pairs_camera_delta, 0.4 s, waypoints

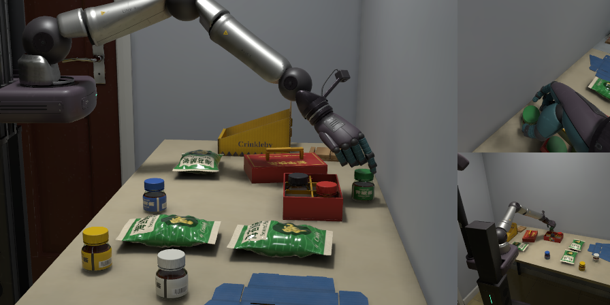R 301 26 1456, 47 79 38, 35 22 -91, 35, tips 15 13 124, 15 81 125, 7 44 74, -10 40 66, -21 39 60. Base. Camera 458, 0 -97 -24

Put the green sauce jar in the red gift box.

position x=+0 y=+17 z=+3 rotation rx=+0.0 ry=+0.0 rz=+0.1 grip=-9 thumb thumb_x=+0 thumb_y=+6 thumb_z=+0 index index_x=+0 index_y=-8 index_z=+0 middle middle_x=+0 middle_y=+0 middle_z=+0 ring ring_x=+0 ring_y=+0 ring_z=+0 little little_x=+0 little_y=+0 little_z=+0 | base forward=+0 left=+0 turn_left=+0.0
